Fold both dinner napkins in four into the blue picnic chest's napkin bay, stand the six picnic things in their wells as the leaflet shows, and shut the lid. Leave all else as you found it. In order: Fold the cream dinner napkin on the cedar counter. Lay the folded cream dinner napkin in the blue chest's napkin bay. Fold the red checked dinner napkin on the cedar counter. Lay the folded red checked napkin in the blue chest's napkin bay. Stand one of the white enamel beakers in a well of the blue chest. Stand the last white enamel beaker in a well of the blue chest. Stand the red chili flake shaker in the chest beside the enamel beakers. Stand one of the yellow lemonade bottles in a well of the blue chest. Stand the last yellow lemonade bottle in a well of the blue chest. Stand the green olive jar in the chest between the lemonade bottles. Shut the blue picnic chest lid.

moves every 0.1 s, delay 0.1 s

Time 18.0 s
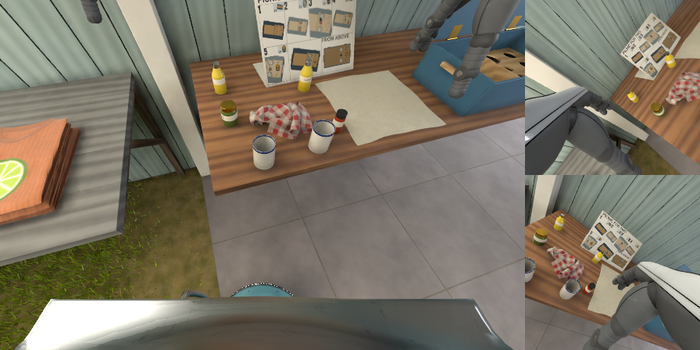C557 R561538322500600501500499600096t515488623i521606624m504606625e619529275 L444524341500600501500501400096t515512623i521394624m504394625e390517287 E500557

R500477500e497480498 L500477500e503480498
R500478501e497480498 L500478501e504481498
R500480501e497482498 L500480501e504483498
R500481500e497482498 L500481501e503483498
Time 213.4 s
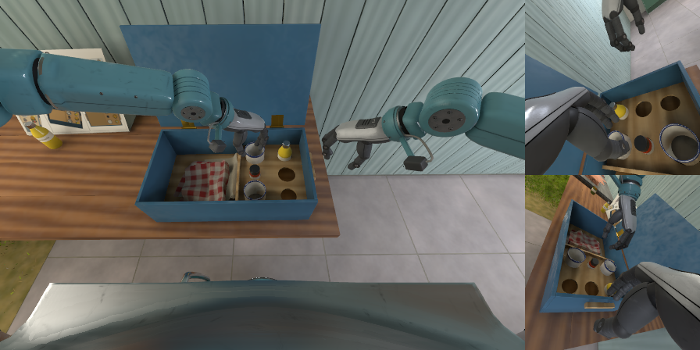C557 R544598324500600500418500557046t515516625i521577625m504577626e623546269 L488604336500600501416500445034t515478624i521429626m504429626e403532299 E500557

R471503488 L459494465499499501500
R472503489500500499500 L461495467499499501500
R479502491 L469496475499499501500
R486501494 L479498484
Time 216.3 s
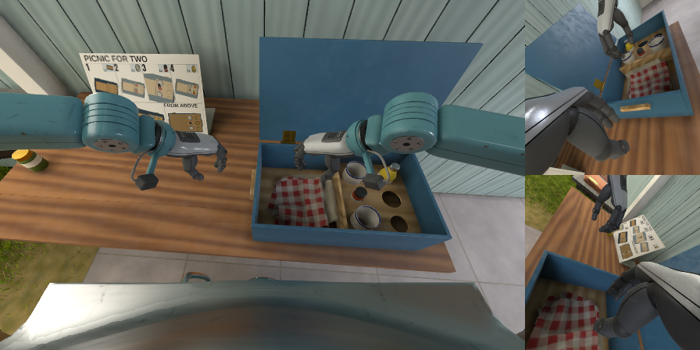C557 R528600317500600500418500557046t515516625i521577625m504577626e616551278 L465600317500600500418500442034t515478624i521429626m504429626e379531281 E500557

B517571511
B517570511
B517568511
B516567510
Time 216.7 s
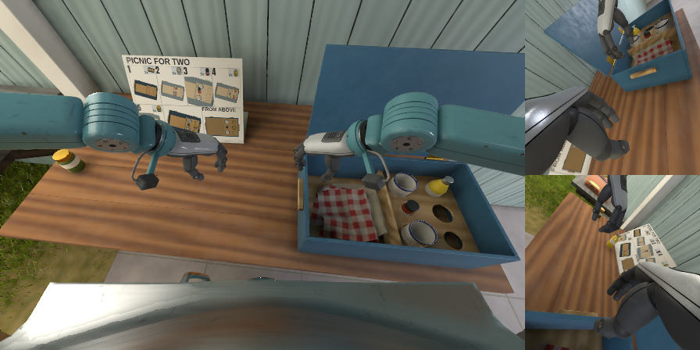C557 R528600317500600500418500557046t515516625i521577625m504577626e616551278 L466600317500600500418500442034t515478624i521429626m504429626e380531281 E500557

B516565510
B515562510
B514559509
B514556508
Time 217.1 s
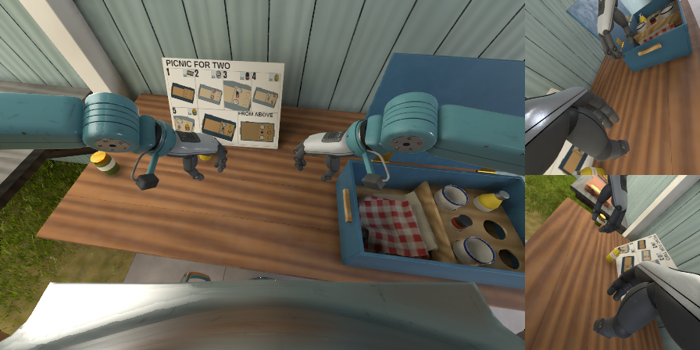C557 R528600317501600500418500557046t515516625i521577625m504577626e616551278 L466600317500600500418500442034t515478624i521429626m504429626e380531281 E500557

B513552508
B512547508
B510542507
B509537506
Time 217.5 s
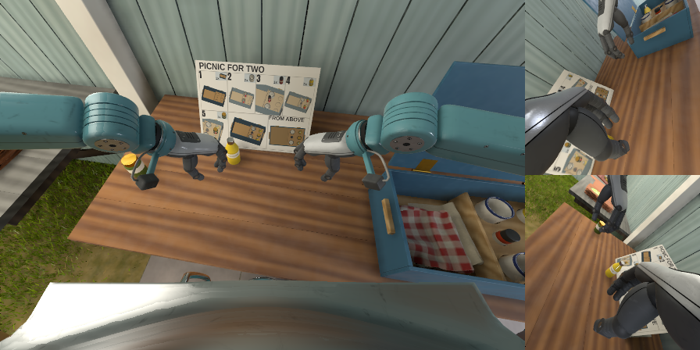C557 R528600317501600500418500557046t515516625i521577625m504577626e616551277 L466600317500600500418500442034t515478624i521429626m504429626e380531281 E500557

B508531505
B507526504
B505520503
B503514502
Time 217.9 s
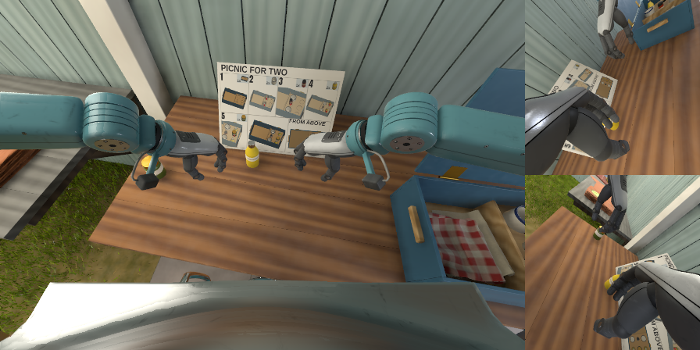C557 R528600317501600500418500557046t515516625i521577625m504577626e616551278 L466600317500600500418500442034t515478624i521429626m504429626e380531281 E500557

B502508501
hold
hold
hold
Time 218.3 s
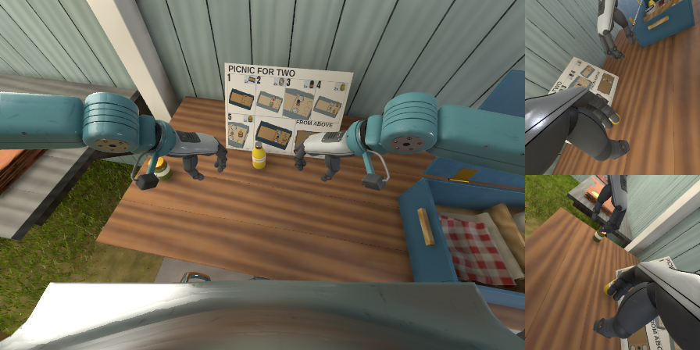C557 R528600317501600500418500557046t515516625i521577625m504577626e616551278 L466600317500600500418500442034t515478624i521429626m504429626e380531281 E500557

hold
hold
hold
hold
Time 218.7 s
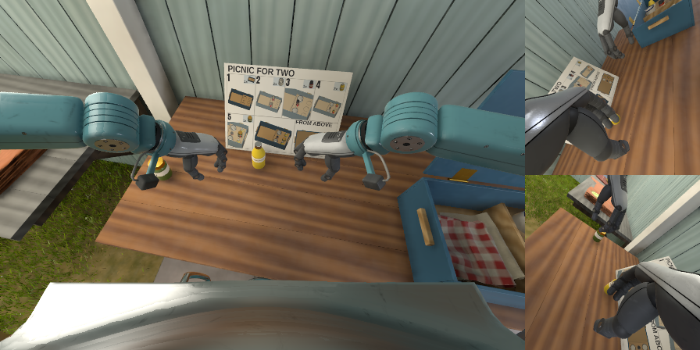C557 R528600317500600500418500557046t515516625i521577625m504577626e616551278 L465600317500600500418500442034t515478624i521429626m504429626e380531281 E500557

R496502505i500501500 L494503503t500501500i500499500m500499500
R491504511t500496500i500505500m500504500 L486506508t500506500i500493500m500493500
R485507519500501500500 L474511514500499500500t500512500i500488500m500488500
R479509526500502500500 L465515519500498500500t500516500i500484500m500484500
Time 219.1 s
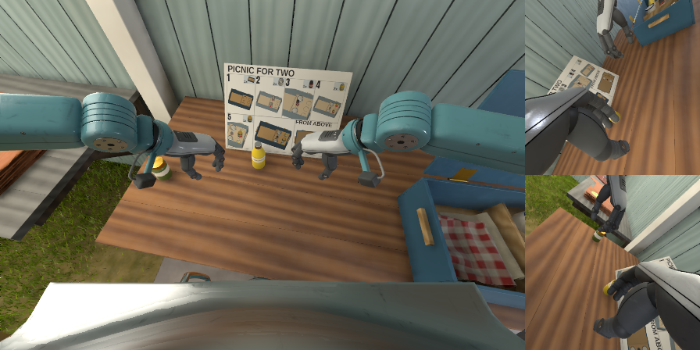C557 R526601319500600500418500557048t515516625i521578625m504578626e614551280 L463601318500600500418500442036t515479624i521427626m504427626e378532279 E500557

R476510530500502500500i500501500 L459517522t500518500i500482500m500482500
R475511531500502500500 L458517523500498500500t500516500i500485500m500485500
R475511531500502501500 L458518523t500510500
R475511531 L458518522500498500500
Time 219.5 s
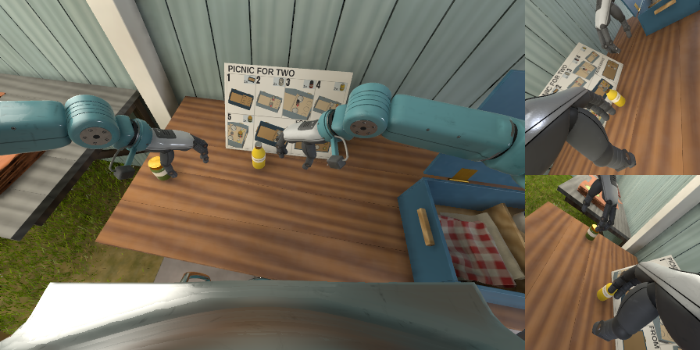C557 R517605331501600500420501560054t515512625i521581625m504581626e603555289 L447608327500600500420500440076t515498625i521407626m504407626e374534273 E500557

R476511531501502500500 L458518522e497505495
R476511531 L458517523501498500500
R475510531501502500500 L458517523
R475510531 L458518522500499501500
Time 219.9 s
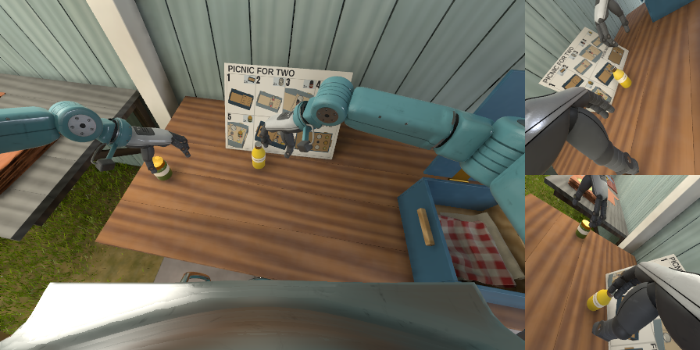C557 R506610344500600500421500561054t515512625i521581625m504581626e590558296 L429615337500600500422500438085t515503625i522403626m504403626e372537270 E500557

R476510530501502500500e464501512 L459518522500499501500
R477510529501502500500e465500510 L462516521501498500500
R482508522e471500507 L471512517
R489505514500501500500 L481508511
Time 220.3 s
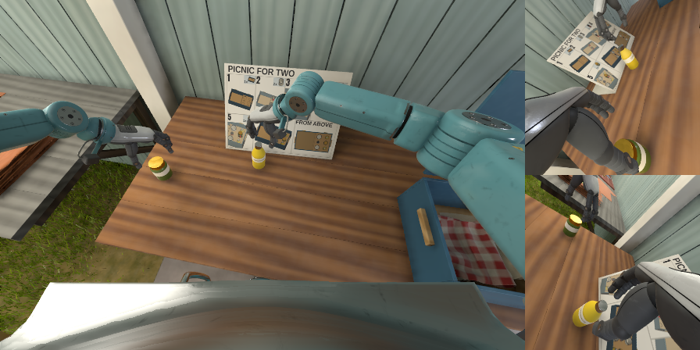C557 R496614357500600500423500563054t515512625i521581625m504581626e574559302 L412623346501600500423500436085t515503625i521403626m504403626e373543272 E500557

R496502507 L491504505500500501500
R499501502
hold
hold
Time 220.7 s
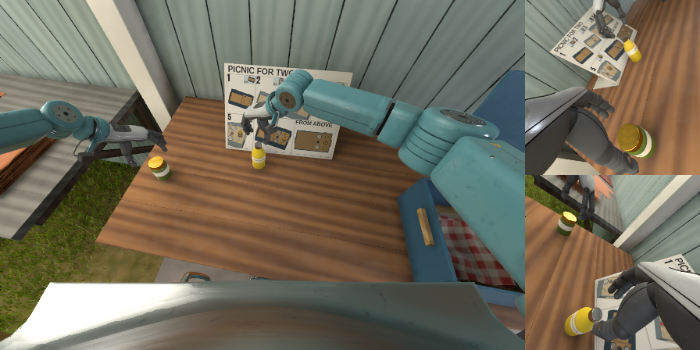C557 R493616361500600500423501564054t515512625i521581625m504581626e569559303 L407625349500600500423500436085t515503625i521403626m504403626e375545273 E500557

R500511501501500501500t500503500i500497500m500496500 L501512501t500498500i500501500m500502500
R500522501t500505500i500495500m500494500 L502525502500499500500t500496500i500506500m500504500
R500525501i500495500 L502530502i500508500
R500520501t500505500i500495500m500495500 L501527501t500496500i500502500m500504500
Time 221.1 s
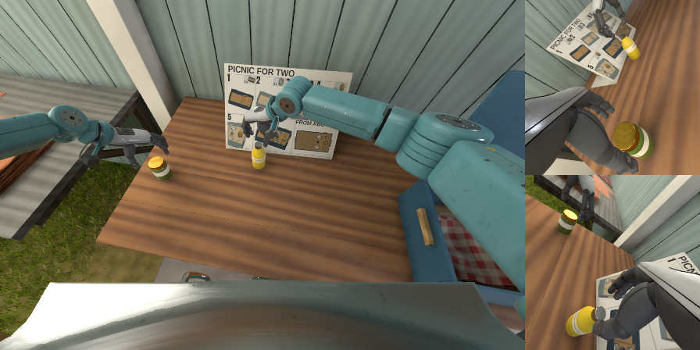C557 R493620361500600500423499564050t515514625i521579625m504578626e568562302 L407630349500600500424500436081t515501625i521405626m504405626e376548274 E500557

R500514500t500504500i500496500 L500520500t500496500i500502500m500505500
R500509499t500504499m500498499 L500513500i500502500
Rt500502500 Li500501500m500500499
R500501500 L500502500t500494500i500503499m500501499
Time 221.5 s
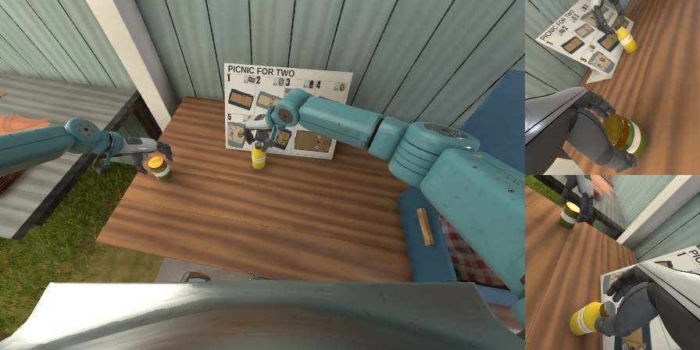C557 R493627361500600500423499564039t515519625i521574625m504573626e567565301 L407639349500600500424500435072t515497625i521410626m504410626e379554276 E500557

Lt500499500i500501500
Lt500497500m500503500
Rt500503500i500497500m500498501 Li500502500
Rt500505500i500495500m500496501 Lt500497500m500505501
Rt500505500i500495500m500496500 Lt500497500i500503500m500505501
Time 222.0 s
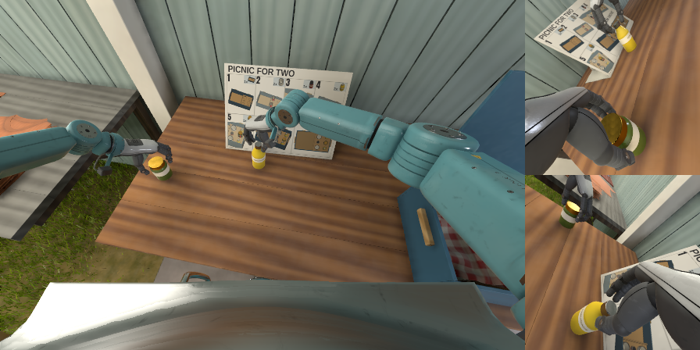C557 R493627361500600501423499564036t515521625i521572625m504572625e567565301 L407640349500600500424500435065t515493625i521413626m504413625e379554276 E500557

Rt500505500i500495500m500494500 Lt500496500i500504500m500505500
Rt500505500i500495500m500494500 Li500504500m500505500
Rt500505500i500495500 Lt500496500i500504500m500505500
Rt500501500i500494500m500494500 Li500505500m500505500
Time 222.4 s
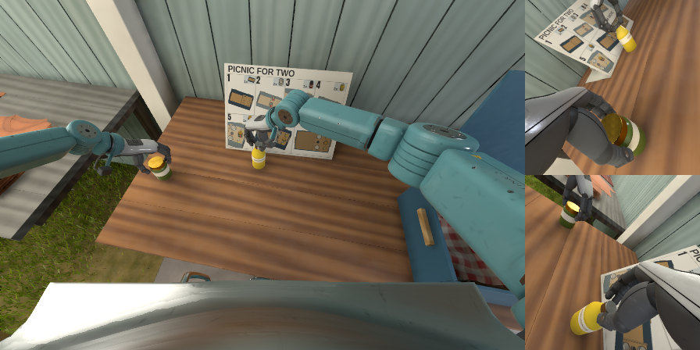C557 R493627361500600501423499564024t515527625i521566626m504565626e567565301 L407640349500600500424500435056t515489625i521417626m504419625e379554276 E500557

Ri500494500m500494500 Lt500496500i500505500m500502500
Ri500494500m500494500 Lt500496500i500505500m500500499
Ri500494500m500500499 Lt500499500i500501500m500502500
Ri500494499 Lt500495499i500504499m500504499
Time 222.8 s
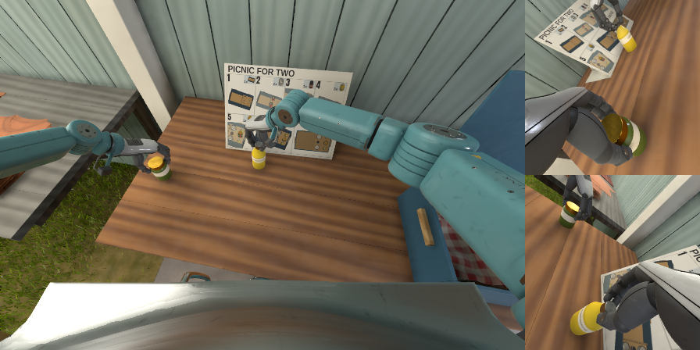C557 R493627361499600501423499564019t515526625i521559626m504560626e567565301 L407640349500600500424500435052t515487625i521421626m504421625e379554276 E500557

Rt500506499i500498499m500497499 Lt501490499i499507499m500505499
Rt500511497i499496498m500495499 Lt501488499i499508499m500505499
Lt501487498i500508499m500506499
Ri499495498 Li500508499
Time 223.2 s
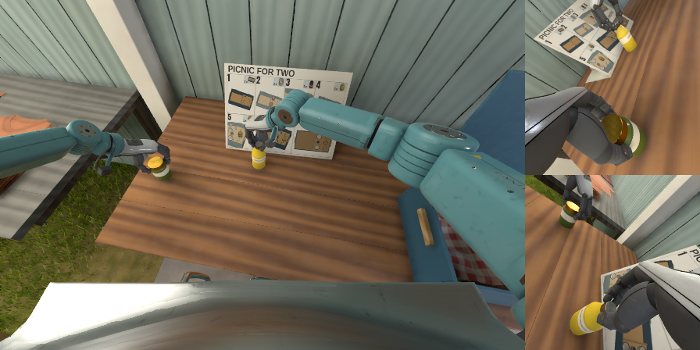C557 R493627361500600501423499564017t515527625i521558626m504560626e567565301 L407640349500600500424500435049t515486624i521422625m504422625e379554276 E500557

Rt500510498i500494498
Rm500495498 Lt500488499
hold
hold
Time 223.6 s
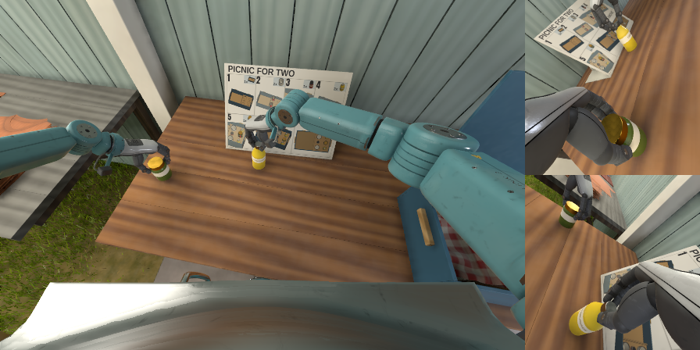C557 R493627361500600501423499564017t515527625i521558625m504560626e567565301 L407640349500600500424500435049t516486624i521422625m503423625e379554276 E500557

R500498500 L500497500
R500493500 L500492500
R500481500 L500481500e494485499
R501470499t501512497 L502471499
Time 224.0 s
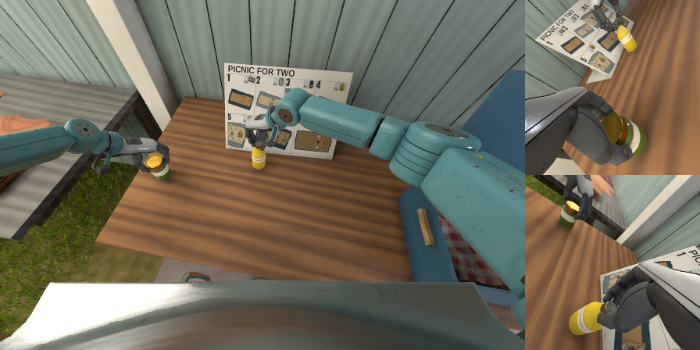C557 R493625361500600500423499564017t515527625i521558625m504560625e567565301 L407638349500600500424500435049t515486624i521422625m503423625e379553275 E500557

R508465490t501513497i499494498 L512465493500501500500
R516465481499499500500t501514497i499493498m500494498e531483499 L525465485500502500500
R523470472e538485495 L537470478500502500500
R526474467499498500500i500492497e540488491 L543474475500502500500
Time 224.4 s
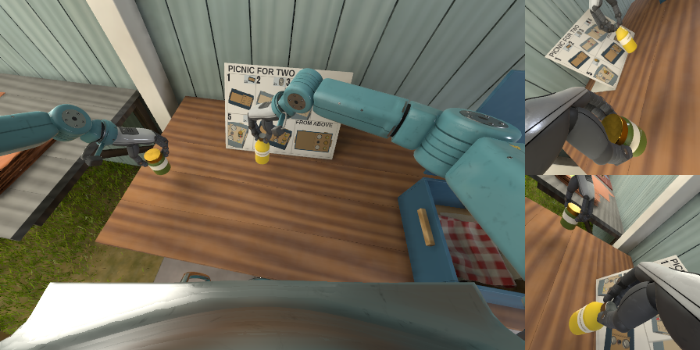C557 R497611356500600500423499564016t516528625i521558626m504560626e575559301 L414624345500600500423500437049t515486624i521422625m503423625e374544273 E500557

R528477466t500513496e540490487 L545477474499502500500
R528477466500498500500e538489485 L546477475499502499500
R528478466500498499500 L547477475500502499500
R528478465499498499500 L547477475500502499500
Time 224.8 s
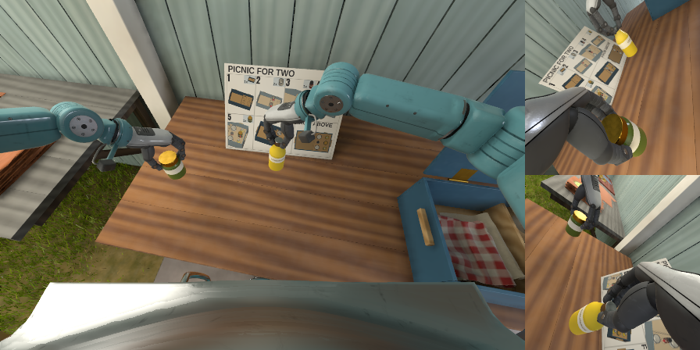C557 R509602341500600501421499562016t515528625i522557625m503560626e592554296 L433614335500600500421500439049t515486624i521422625m503423625e373535271 E500557

R527477466499497500500 L546477475499502500500
R527477466 L546478476499502500500
R528477466499498500500 L546478476
R526478468499498500500 L544478477500502499500e513491517
